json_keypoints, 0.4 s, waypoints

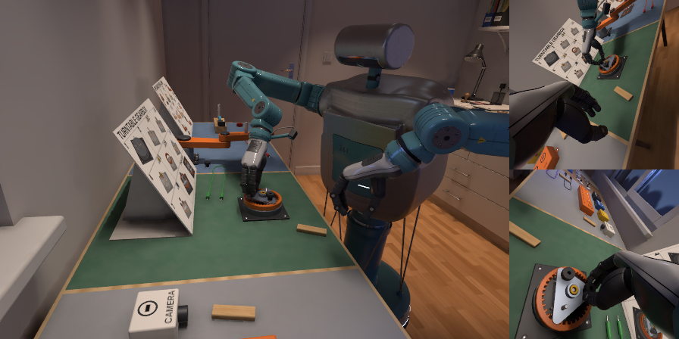R 552 -49 68, -1 0 -100, 87 49 -1, 16, tips 15 32 124, 24 63 125, 6 63 126. L 502 250 133, 0 0 -100, -50 87 0, 29, tips 15 -25 124, 24 -69 125, 6 -68 125. Base. Camera 996 563 440, -54 -75 -38, -82 57 5
{"right": {"points": [553.1, -48.7, 187.6, 536.4, -57.7, 67.8, 567.7, -40.2, 67.4], "thumb": [15.1, 31.7, 123.9], "index": [23.5, 62.6, 125.4], "middle": [5.8, 62.6, 125.9]}, "left": {"points": [502.5, 249.8, 252.7, 489.9, 271.1, 132.8, 514.3, 229.1, 132.6], "thumb": [15.3, -24.9, 124.2], "index": [24.0, -68.7, 125.3], "middle": [6.3, -68.4, 125.3]}, "base": [0.0, 0.0, 0.000]}

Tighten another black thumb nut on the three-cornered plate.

{"right": {"points": [554.0, -50.4, 188.3, 544.1, -45.5, 68.3, 563.0, -54.4, 68.2], "thumb": [16.4, 41.6, 120.4], "index": [22.5, 56.7, 123.3], "middle": [5.7, 55.2, 122.7]}, "left": {"points": [502.3, 249.6, 253.4, 489.7, 271.0, 133.5, 514.1, 228.8, 133.3], "thumb": [15.2, -24.9, 124.2], "index": [24.0, -67.9, 125.2], "middle": [6.2, -68.0, 125.1]}, "base": [0.0, 0.1, 0.000]}
